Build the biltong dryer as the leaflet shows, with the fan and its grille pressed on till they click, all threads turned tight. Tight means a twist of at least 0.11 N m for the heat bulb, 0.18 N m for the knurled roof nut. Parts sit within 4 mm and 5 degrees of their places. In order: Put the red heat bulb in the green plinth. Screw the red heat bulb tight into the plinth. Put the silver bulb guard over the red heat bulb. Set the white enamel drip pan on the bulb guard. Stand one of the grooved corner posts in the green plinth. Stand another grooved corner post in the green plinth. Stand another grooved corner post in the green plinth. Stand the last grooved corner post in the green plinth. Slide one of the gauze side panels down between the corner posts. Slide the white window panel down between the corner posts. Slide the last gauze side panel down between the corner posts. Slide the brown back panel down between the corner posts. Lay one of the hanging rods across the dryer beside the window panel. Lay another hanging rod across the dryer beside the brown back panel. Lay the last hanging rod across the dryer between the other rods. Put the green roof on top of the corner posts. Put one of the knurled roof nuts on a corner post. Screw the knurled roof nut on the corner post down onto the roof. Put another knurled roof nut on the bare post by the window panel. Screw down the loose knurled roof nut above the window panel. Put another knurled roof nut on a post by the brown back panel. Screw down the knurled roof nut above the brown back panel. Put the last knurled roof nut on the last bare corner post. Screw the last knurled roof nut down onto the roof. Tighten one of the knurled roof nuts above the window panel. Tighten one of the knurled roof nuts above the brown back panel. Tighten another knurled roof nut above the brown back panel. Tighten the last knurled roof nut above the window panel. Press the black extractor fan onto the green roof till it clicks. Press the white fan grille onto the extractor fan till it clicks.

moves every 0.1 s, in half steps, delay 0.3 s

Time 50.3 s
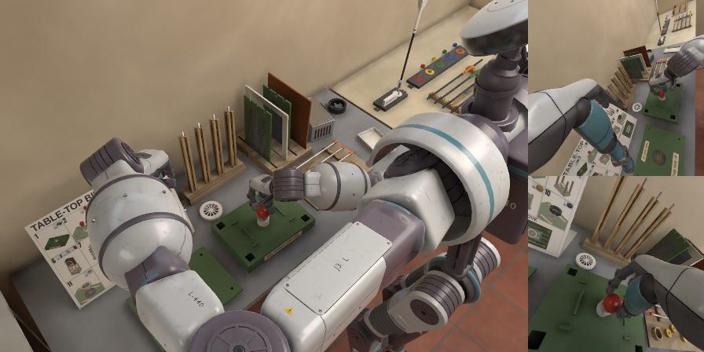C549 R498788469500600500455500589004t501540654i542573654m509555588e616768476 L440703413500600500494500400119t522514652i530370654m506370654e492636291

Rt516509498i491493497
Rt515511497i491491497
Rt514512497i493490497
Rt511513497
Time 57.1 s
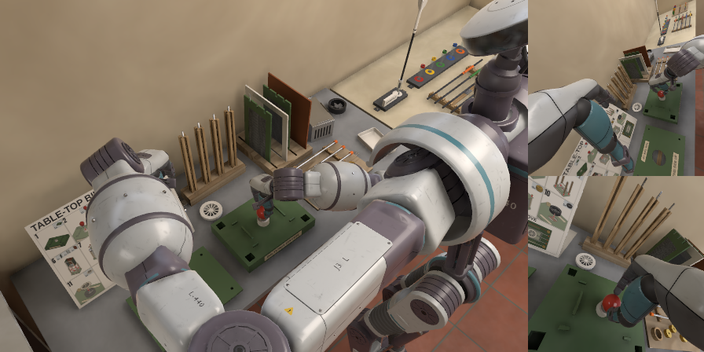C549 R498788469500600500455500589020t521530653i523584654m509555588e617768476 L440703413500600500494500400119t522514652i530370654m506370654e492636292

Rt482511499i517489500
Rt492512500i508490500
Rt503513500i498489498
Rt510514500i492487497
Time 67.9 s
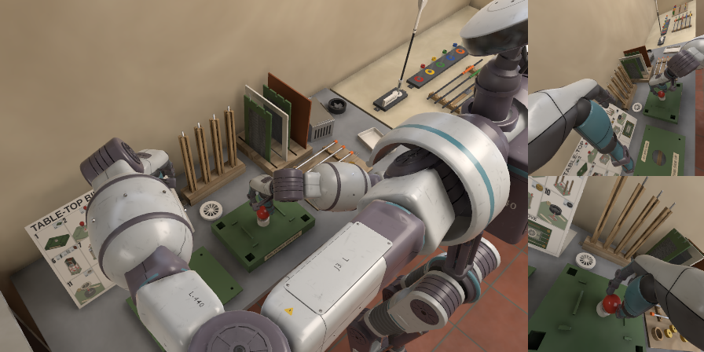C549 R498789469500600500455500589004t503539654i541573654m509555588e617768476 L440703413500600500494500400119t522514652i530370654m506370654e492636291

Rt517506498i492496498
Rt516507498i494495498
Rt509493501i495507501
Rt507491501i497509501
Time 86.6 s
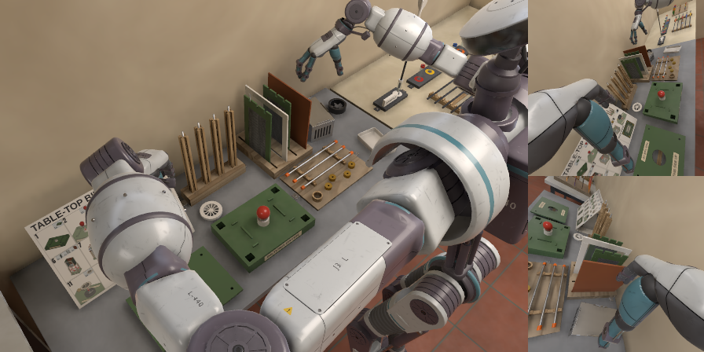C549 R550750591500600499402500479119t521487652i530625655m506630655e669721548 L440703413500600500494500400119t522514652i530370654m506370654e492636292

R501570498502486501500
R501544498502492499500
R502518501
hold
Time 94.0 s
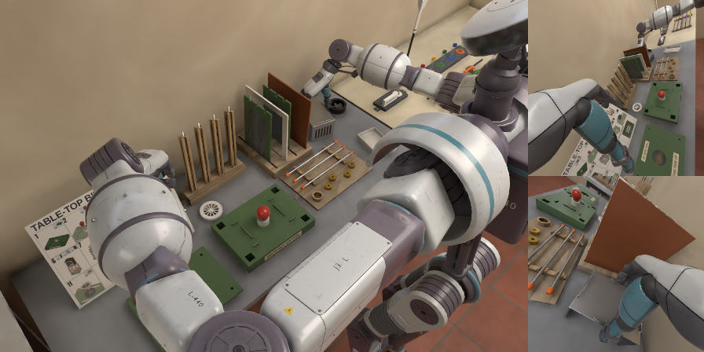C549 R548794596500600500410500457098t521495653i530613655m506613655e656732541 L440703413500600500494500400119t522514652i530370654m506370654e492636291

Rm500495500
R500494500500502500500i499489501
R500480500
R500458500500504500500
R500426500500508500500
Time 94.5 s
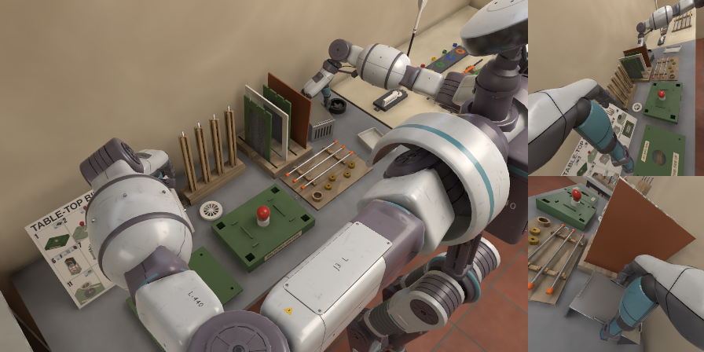C549 R548794596500600500410500457095t521497654i530612655m506612654e656732541 L440703413500600500494500400119t522514652i530370654m506370654e492636291

R500404500500512500500
R500388500500516500500
R500386500498516499500
R500384500498516499500
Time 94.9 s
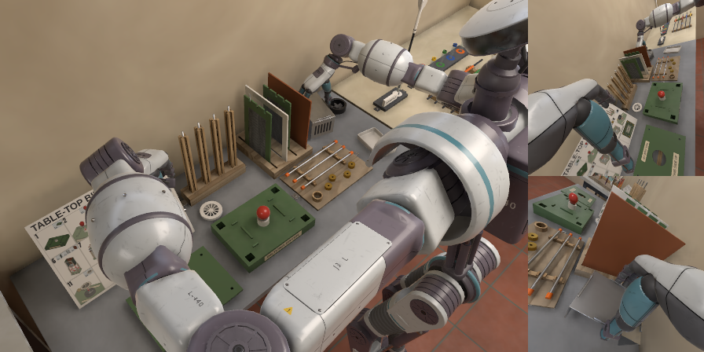C549 R548786596500600500408500460095t522497654i529612655m506612654e659731542 L440703413500600500494500400119t522514652i530370654m506370654e492636291

R499384502500516500500
R500384500500516500500
R500386500500516500500
R501384498500516500500
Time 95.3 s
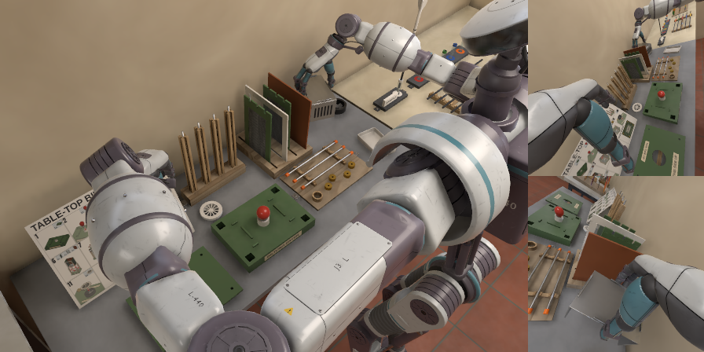C549 R548763596500600500404500470095t522497654i529612655m506612654e663725546 L440703413500600500494500400119t522514652i530370654m506370654e492636291

R500384494498518499500
R502386484498520499500
R505394466500522500500
R509410442500524500500
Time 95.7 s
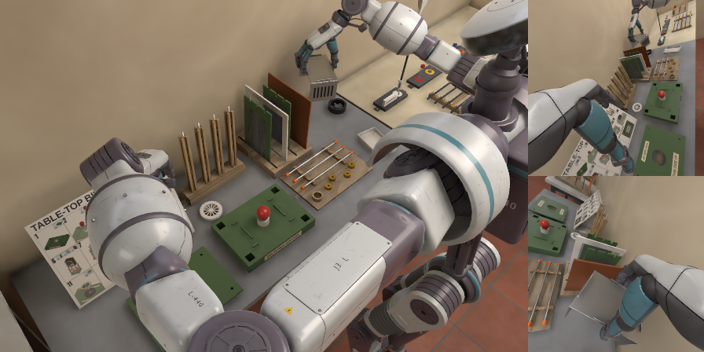C549 R548740596500600501402500482095t522497654i529612655m506612654e665718550 L440703413500600500494500400119t522514652i530370654m506370654e492636291

R514432421500526500500
R519462404500524500500
R520492392500522500500
R521516388498520499500
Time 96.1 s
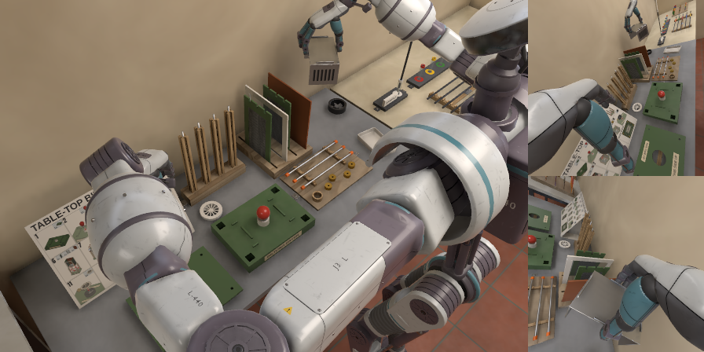C549 R549719589500600500400500497095t522497654i529612655m506612654e668713553 L440703413500600500494500400119t522514652i530370654m506370654e492636291

R519530389498518499500
R518538393498516499500
R516540392498516499500
R510542391498516499500
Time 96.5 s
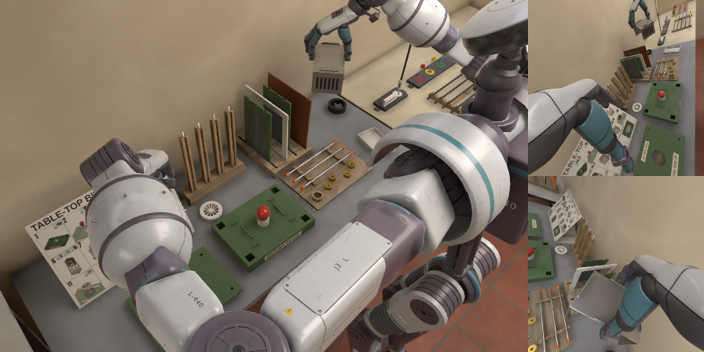C549 R553715568500600501401500514095t522497654i529612655m506612654e677715550 L440703413500600500494500400119t522514652i530370654m506370654e492636291

R504542391500516500500
R495544393500518500500t499516502
R486544395498518499500
R473544398498518499500
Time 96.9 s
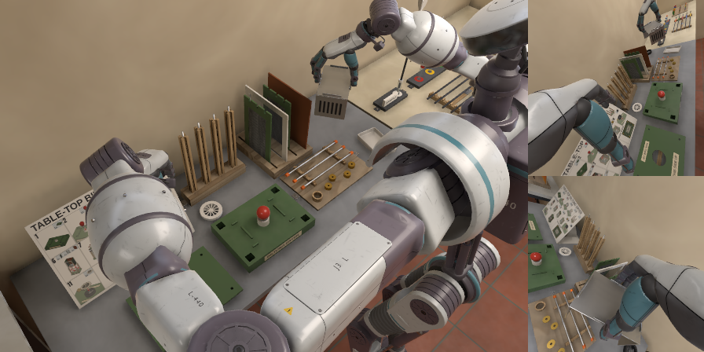C549 R556723546500600500403500526095t522497654i529612655m506612654e683721544 L440703413500600500494500400119t522514652i530370654m506370654e492636291

R464546400501518498500
R455546403501518498500
R448544408500518500500
R438544412500516500500
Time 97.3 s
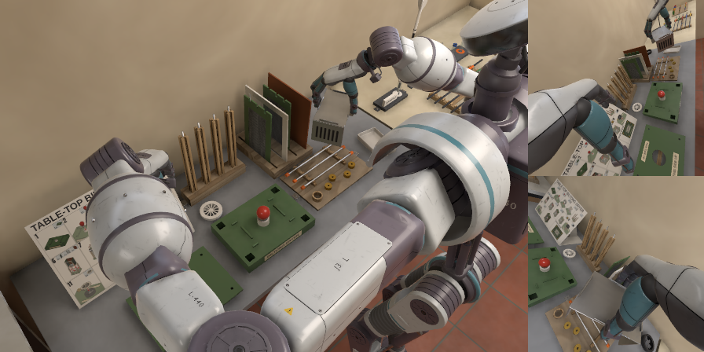C549 R554732525500600500407500538095t520497654i529612655m506612654e677731538 L440703413500600500494500400119t522514652i530370654m506370654e492636291

R432544418500516500500
R425542423500516500500t501516502
R419540429500516500500
R414540432500516500500
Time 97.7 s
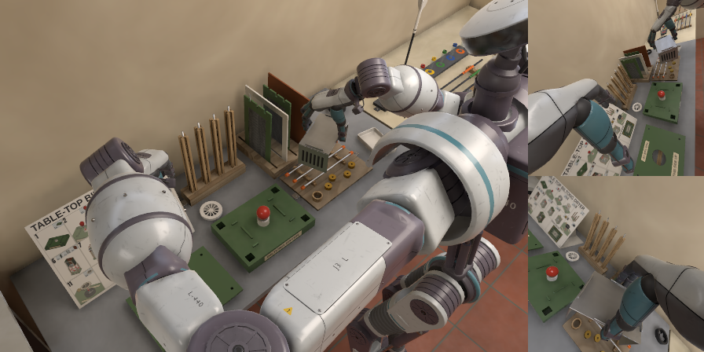C549 R543742506500600500413500550095t520497654i529612655m506612654e660744529 L440703413500600500494500400119t522514652i530370654m506370654e492636292

R414540434502516501500
R412540434502516501500e407522443
R413540436502516501500e410516441
R411540437500516500500e415514439
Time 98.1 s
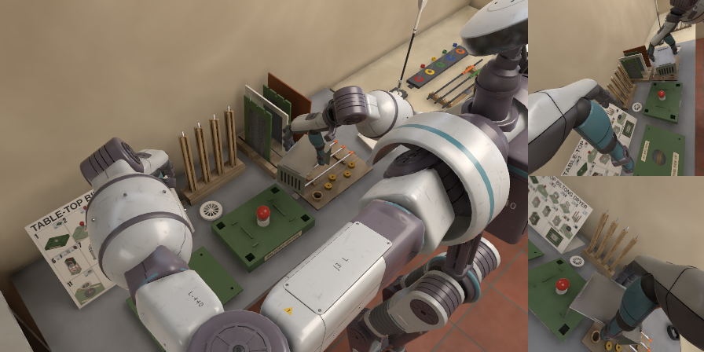C549 R527750491501600499420501559095t521497654i529612655m506612654e639753518 L440703413500600500494500400119t522514652i530370654m506370654e492636292

R417542439499516502500e424512437
R429542446499514502500e438510443
R447548459499512502500e463510453
R471560478499512502500e491512464
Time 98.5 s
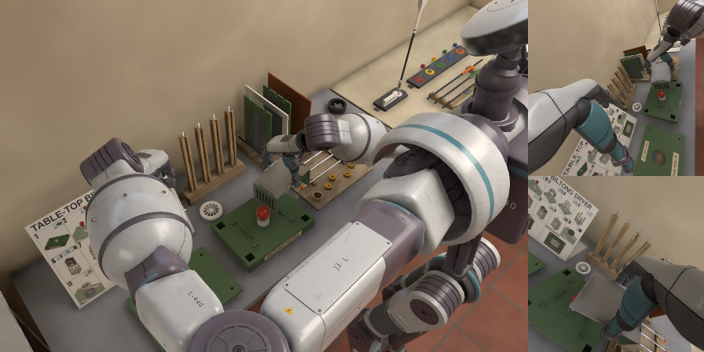C549 R509759478501600500427501568095t521497654i529612655m506612654e621757505 L440703413500600500494500400119t522514652i530370654m506370654e492636292

R489566493499510502500t502516502
R500560500500506500500
R502542501
R502522501
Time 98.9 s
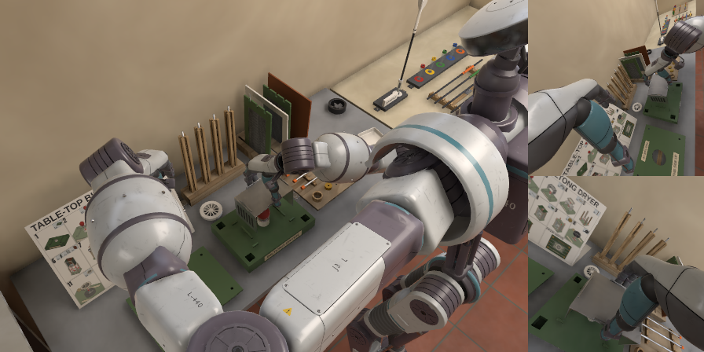C549 R498768469501600500434501575095t521497654i529612655m506612654e611759495 L440703413500600500494500400119t522514652i530370654m506370654e492636291

hold
R500500500501500502500
R500498500
hold
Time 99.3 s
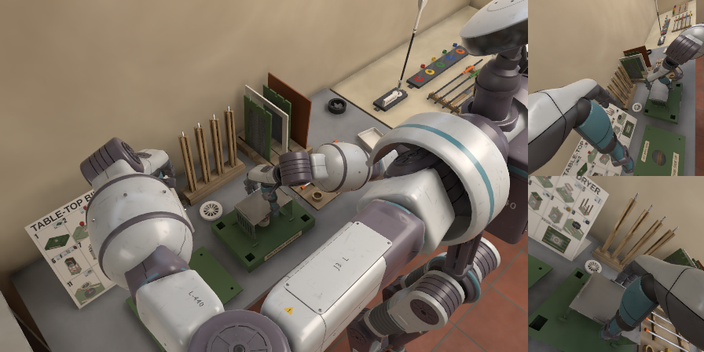C549 R498778469501600500436501577095t522497654i529612655m506612654e615761493 L440703413500600500494500400119t522514652i530370654m506370654e492636291

hold
hold
R499500502
R499502502498500501500
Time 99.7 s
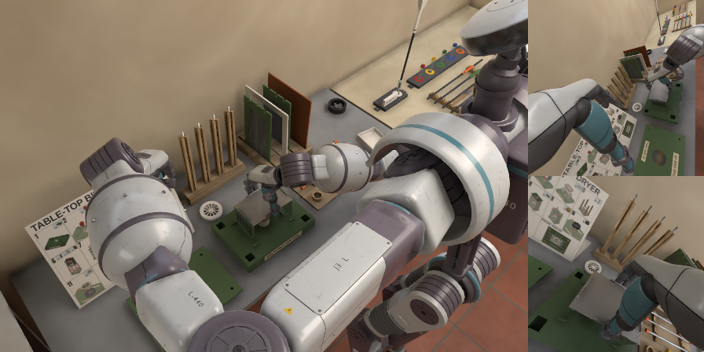C549 R498778469500600500436500577095t522497654i529612655m506612654e615761493 L440703413500600500494500400119t522514652i530370654m506370654e492636291

R501506504497498503500
R501508504497498503500
R501510504
R500510500t500515502
R500510500
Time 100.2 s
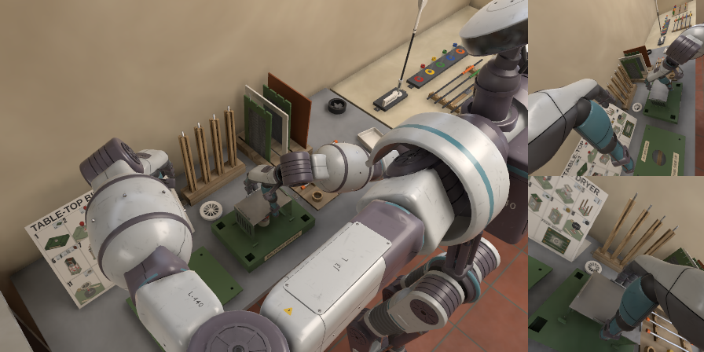C549 R497778470499600499436500577095t522497654i529612655m506612654e616762493 L440703413500600500494500400119t522514652i530370654m506370654e492636291

R500510500
R500508500499500502500
R500510500
R500510500
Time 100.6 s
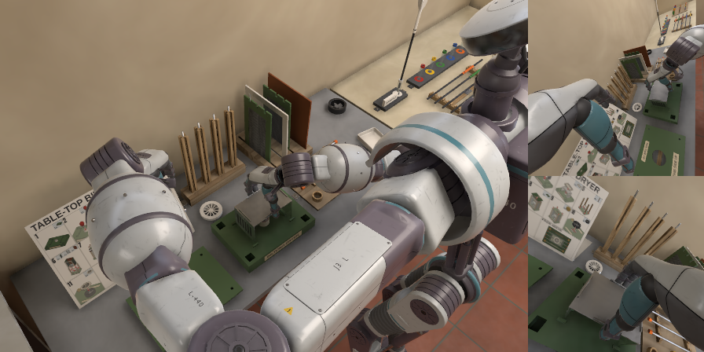C549 R498781470498600499435500576095t522496654i529612655m506612654e618762493 L440703413500600500494500400119t522514652i530370654m506370654e492636291

R500510500
R500508500e500498506
hold
hold
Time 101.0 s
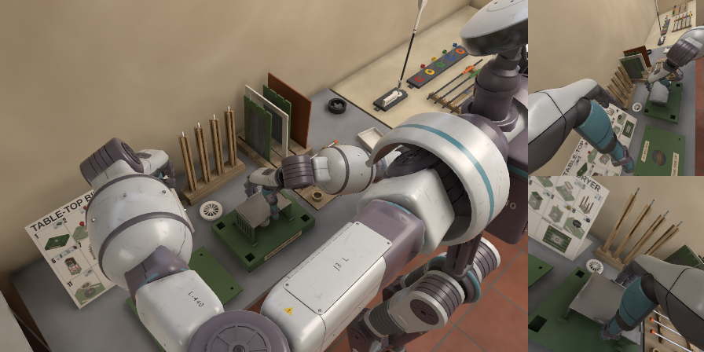C549 R497783470497600498435500576095t522496654i529612655m506612654e619763493 L440703413500600500494500400119t522514652i530370654m506370654e492636291

hold
R500500500
hold
hold
hold
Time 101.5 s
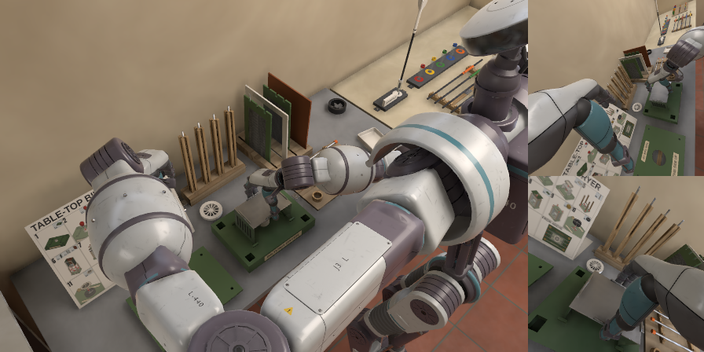C549 R497783470497600498435500576095t522496654i529612655m506612654e619762493 L440703413500600500494500400119t522514652i530370654m506370654e492636292

R500500500
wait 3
Rt499513501i500491500m501496500
Rt500505501i500496500m500498500
Rt500499500i500501500m499500500
Rm500501500
Ri500501500
Rt500500501i500501500m500502500
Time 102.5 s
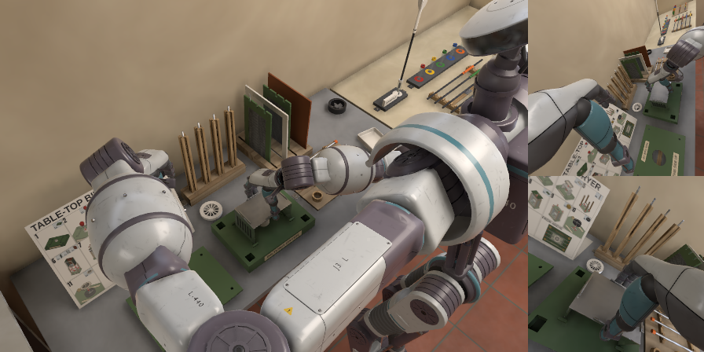C549 R497783470497600498435500576096t521495654i530612655m506612654e619762493 L440703413500600500494500400119t522514652i530370654m506370654e492636291

Rt500498500i500502500m500503500
Rt500497499i500504500m500504500
hold
Ri500505500m500504500
Ri500506500m500506500
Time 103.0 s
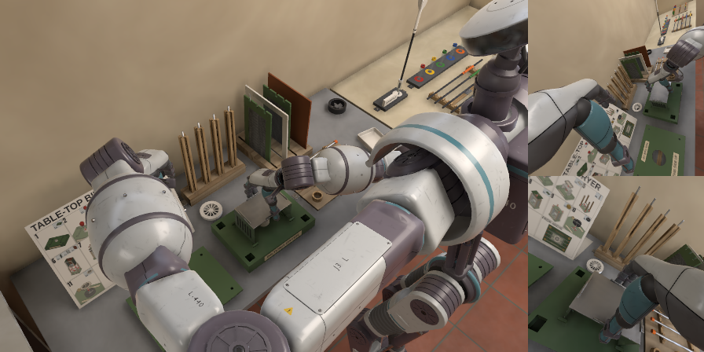C549 R497783470497600498435500576101t521493654i530614655m506615654e619762493 L440703413500600500494500400119t522514652i530370654m506370654e492636291

hold
hold
R500488500t500501501
R500474500t500502501
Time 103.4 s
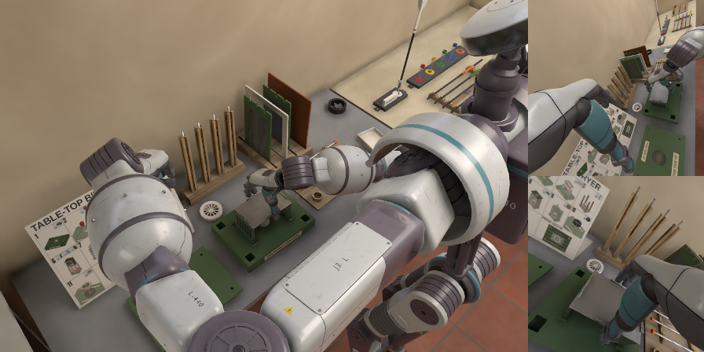C549 R497783470497600498435500576109t521491653i530621655m506620654e619762493 L440703413500600500494500400119t522514652i530370654m506370654e492636291

R500452500
R500440500
R505446503501496498500
R513468512501494498500e500490523
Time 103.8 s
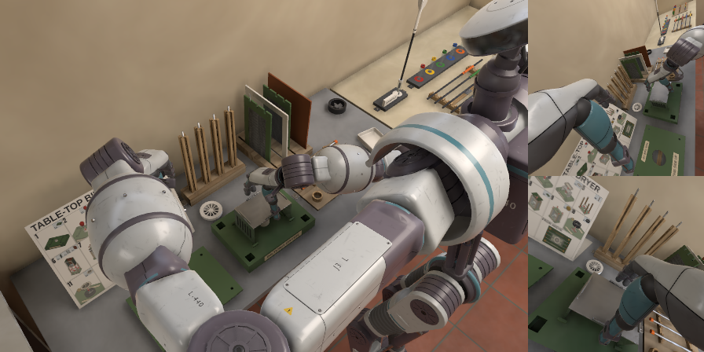C549 R497781470497600498435499576111t521491653i530623655m506623654e618762494 L440703413500600500494500400119t522514652i530370654m506370654e492636291

R532490529500490500500e535494540
R550506546500482500500e567494553
R574518565500474500500e604492568
R589522577500468500500e630480581
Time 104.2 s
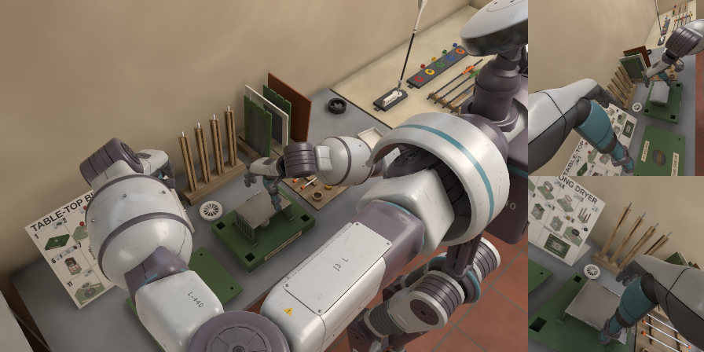C549 R499771471498600499434500575110t521493654i530623655m506623654e616761496 L440703413500600500494500400119t522514652i530370654m506370654e492636291

R601524586498466499500e649468588
R604522591498466499500e657452588
R606526592498464499500e660438583
R604526591500464500500e658424576
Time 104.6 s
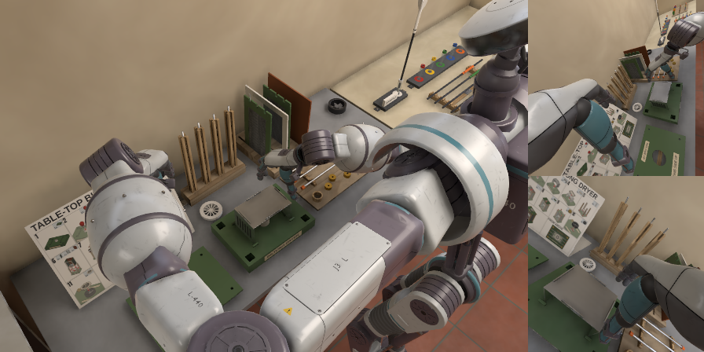C549 R512774483498600499422499563110t521493654i530623655m506623654e635759509 L440703413500600500494500400119t522514652i530370654m506370654e492636292

R604526591500464500500
R604524591498464499500
R606526592498464499500
R606526594498464499500
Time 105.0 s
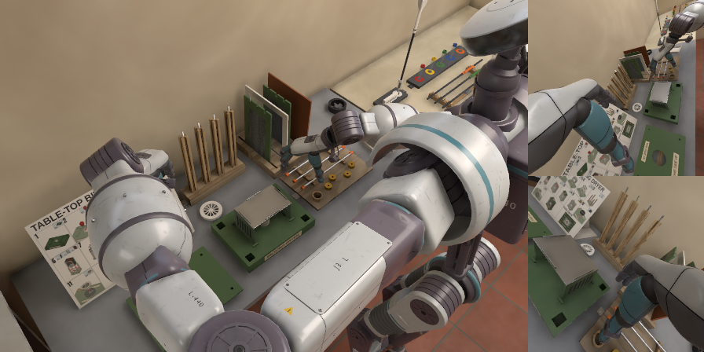C549 R533778501499600499409499542110t521493654i530623655m506623654e666747526 L440703413500600500494500400119t522514652i530370654m506370654e492636291

R606526594498464499500
R604524593498464499500
R604526593498464499500
R604526593500464500500
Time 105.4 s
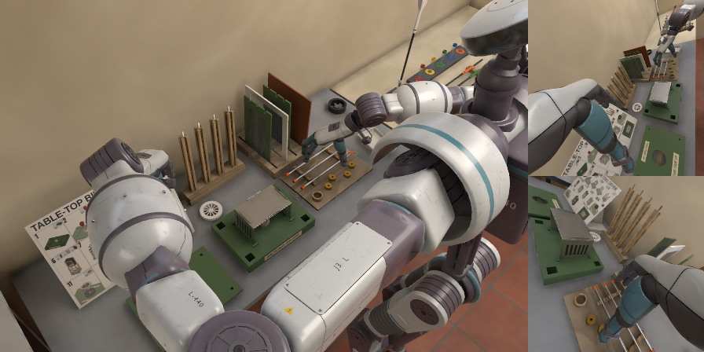C549 R554783519499600499401499517110t521493654i530623655m506623654e693726536 L440703413500600500494500400119t522514652i530370654m506370654e492636291

R604526591500464500500
R602524591498466499500
R600524590498466499500
R602524591498464499500
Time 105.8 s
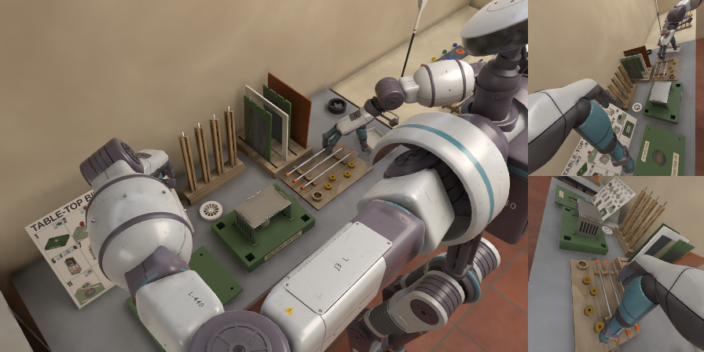C549 R575788537499600500400499491110t521493654i530623655m506623654e710704541 L440703413500600500494500400119t522514652i530370654m506370654e492636291

R596524583500466500500
R584520574501470498500
R564516556501478498500e501492502
R544512538501484498500
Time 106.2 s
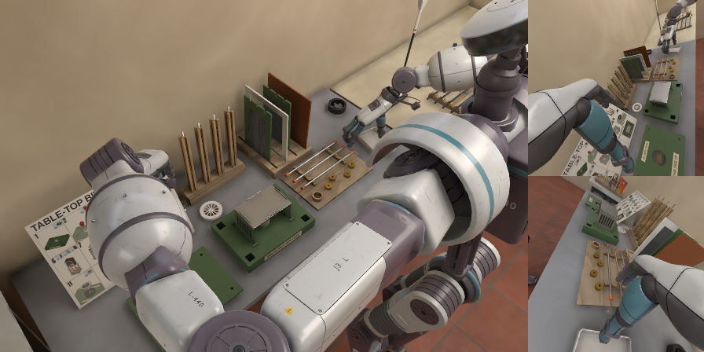C549 R595793556499600500405499467110t521493654i530623655m506623654e718692541 L440703413500600500494500400119t522514652i530370654m506370654e492636291

R524508521501490498500
hold
hold
R500500500
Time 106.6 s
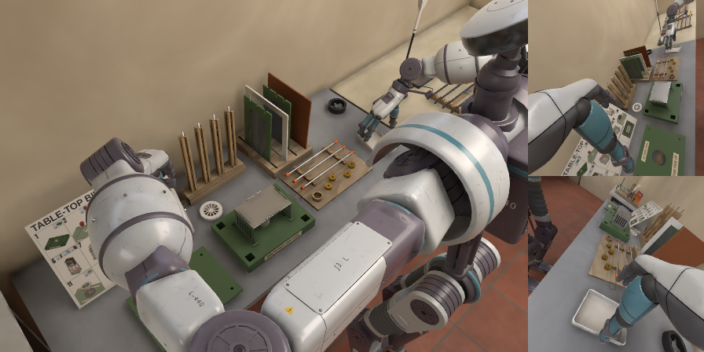C549 R609796568499600500412499452110t521493654i530623655m506623654e720690541 L440703413500600500494500400119t522514652i530370654m506370654e492636292

hold
hold
R499518502
R498536506
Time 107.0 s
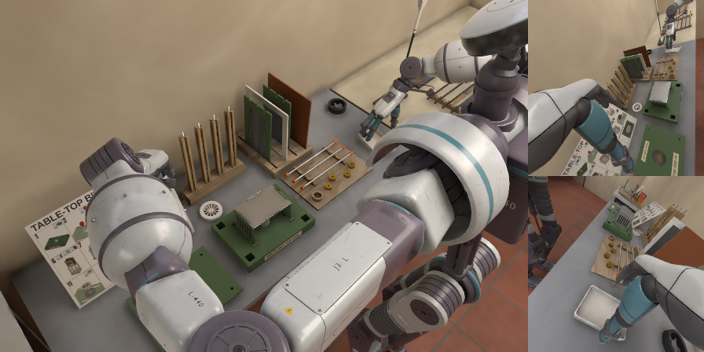C549 R610796569500600500413500450110t521493654i530623655m506623654e720690541 L440703413500600500494500400119t522514652i530370654m506370654e492636291

R498556506
R496562507
R497558503
R499544502
R502522501
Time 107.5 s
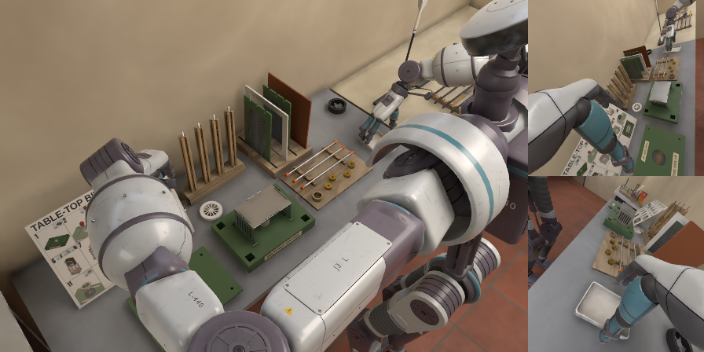C549 R610803570500600500413500450110t521493654i530623655m506623654e718694541 L440703413500600500494500400119t522514652i530370654m506370654e492636292

R501508498500500500500
hold
hold
hold
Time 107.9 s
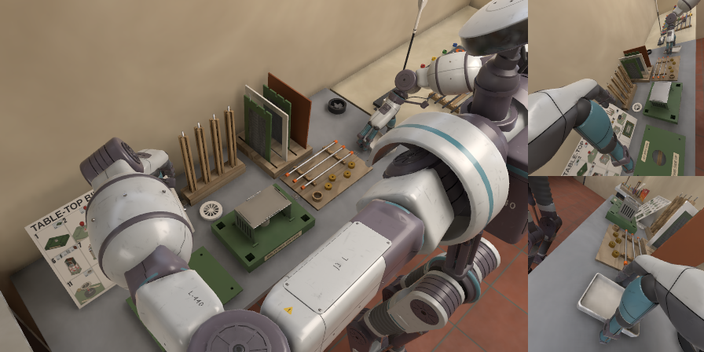C549 R610812570500600500413500450110t521493654i530623655m506623654e715700541 L440703413500600500494500400119t522514652i530370654m506370654e492636292

Rt500501500i500498500m500496500
Rt500502500i500496500m500495500
Rt500502499m500495500
Rt500502499i500497499m500495500
Rt500503499i500497499m500495500
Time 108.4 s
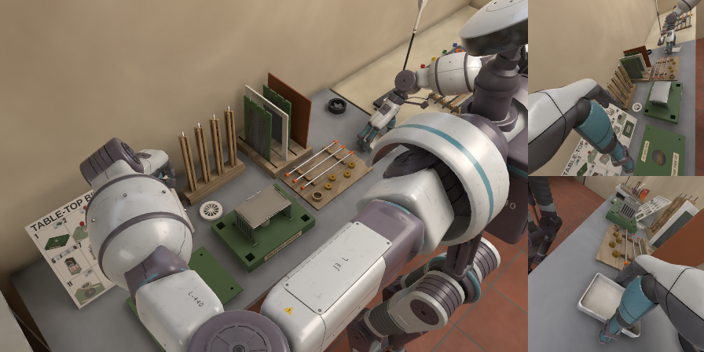C549 R610812570500600500413500450109t521493654i530622655m506622654e715700541 L440703413500600500494500400119t522514652i530370654m506370654e492636291

Rt500505500i500496500m500495500
Rt500506500i500494500m500495500
Rt500506500i500493500m500495500
Rt500506500m500495500
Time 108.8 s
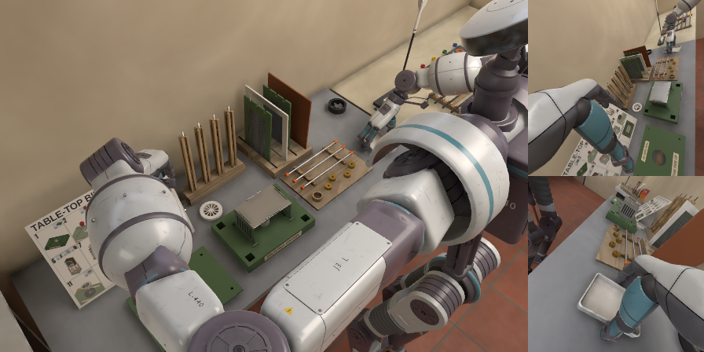C549 R610812570500600500413500450099t522497653i530617654m506615654e715700541 L440703413500600500494500400119t522514652i530370654m506370654e492636291

Rt500505500i500494500m500495500
Rt500503500i500498500m500499500
Rt500507501i500495501m500499500
Rt500512501i500493501m500497500
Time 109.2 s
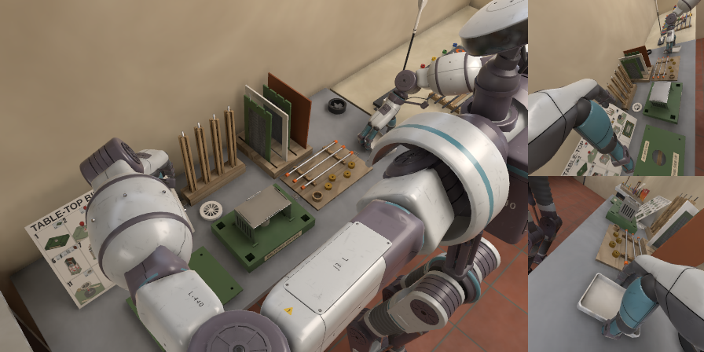C549 R610812570500600500413500450086t522503653i529609654m506609655e715700541 L440703413500600500494500400119t522514652i530370654m506370654e492636291

Rt500514501i500492501
Ri500492500
Rm500496499
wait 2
R500492500500502500500
R500476500
R499448502500508500500
R498420499500514500500
R493408494500520500500e535434501
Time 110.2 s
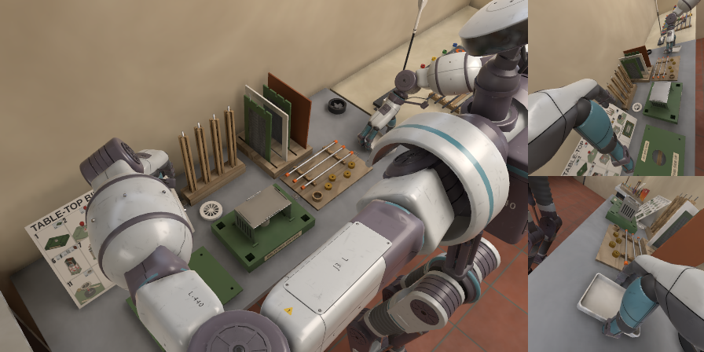C549 R610812570500600500413500451085t521504653i530609655m506610654e715700541 L440703413500600500494500400119t522514652i530370654m506370654e492636292

R480412480500524500500e529438501
R460430463500526500500
R436450444500526500500
R418468427500526500500
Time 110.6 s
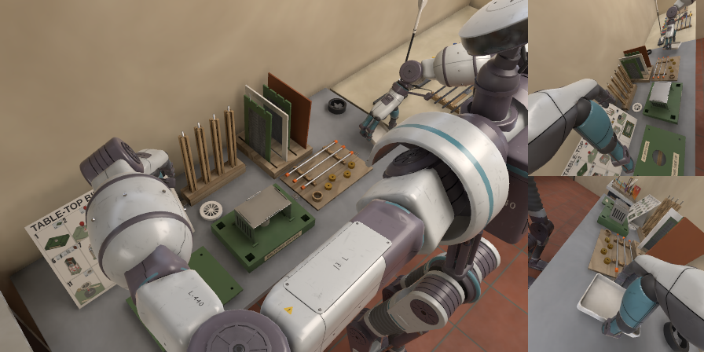C549 R609798570500600500409500459085t521504653i530609655m506609654e720691541 L440703413500600500494500400119t522514652i530370654m506370654e492636292

R407474420500528500500
R402474415499530502500
R403474413499530502500
R403474413499530502500
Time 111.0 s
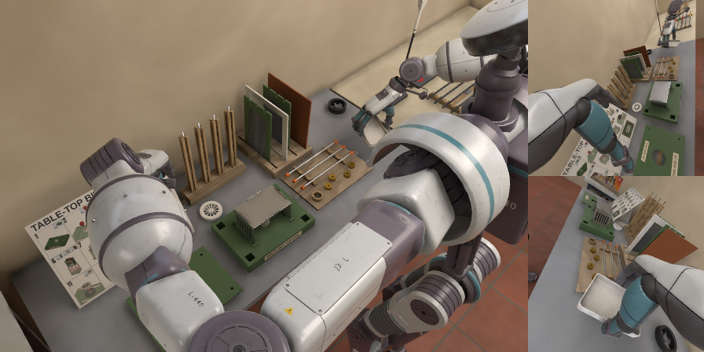C549 R598787559501600500403501476085t521504653i530609655m506609654e721686541 L440703413500600500494500400119t522514652i530370654m506370654e492636292

R402474415500528500500
R402474415500528500500
R402474415502530501500
R402476415502530501500
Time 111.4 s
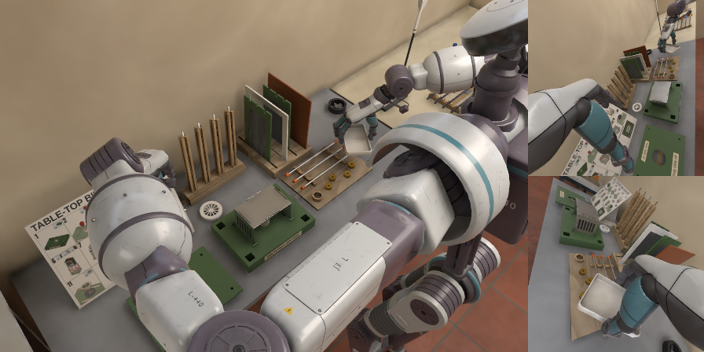C549 R578781542500600500400500496085t521504653i530609655m506609654e714696543 L440703413500600500494500400119t522514652i530370654m506370654e492636292

R402476415502530501500e392602484
R403476413502528501500e381598479
R403474413502528501500e369596472
R403476413500528500500e359594461
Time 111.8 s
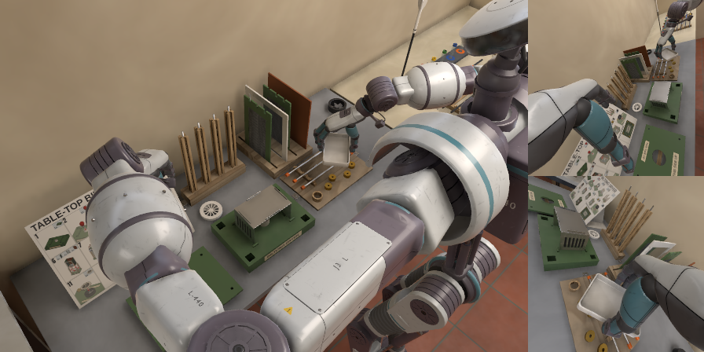C549 R559776524500600499401500517085t521504653i530609655m506609654e697716542 L440703413500600500494500400119t522514652i530370654m506370654e492636292

R403476413500528500500e351586455
R403476413502528499500e344574447
R403478411502528499500e342562438
R401476410502528499500e342550432
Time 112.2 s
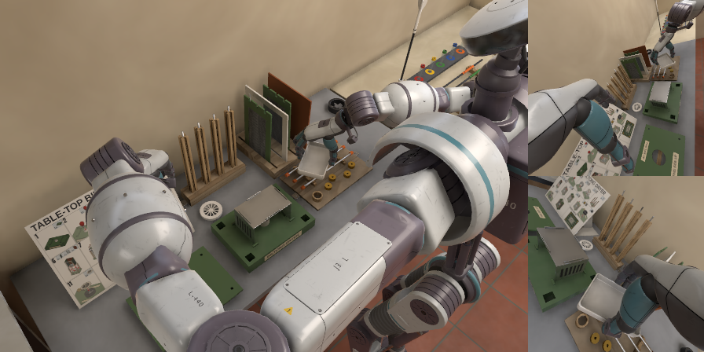C549 R539771507500600499407500536085t521504653i530609655m506609654e672735536 L440703413500600500494500400119t522514652i530370654m506370654e492636292

R403478411502528499500e344538426
R406478416502526499500e352528424
R411478421500526500500e365516423
R427488431500522500500e392508432
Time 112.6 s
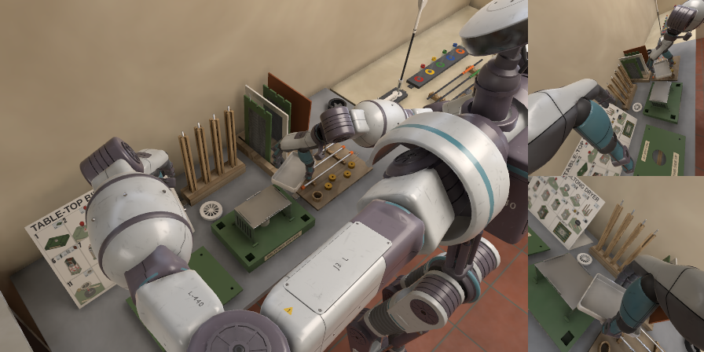C549 R519766489500600499416500555085t521504653i530609655m506609654e641749524 L440703413500600500494500400119t522514652i530370654m506370654e492636291

R445502449502518501500
R468526471502516501500
R485550486500516500500
R497560497500512500500
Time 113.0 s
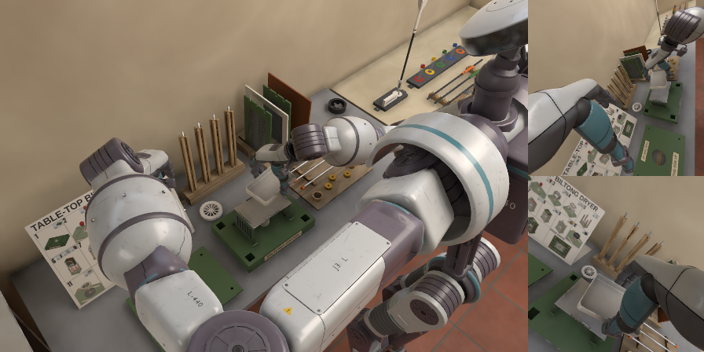C549 R502762473500600499428500569085t521504653i530609655m506609654e614753509 L440703413500600500494500400119t522514652i530370654m506370654e492636292

R500552500
R500532500e512504501
hold
R500504500
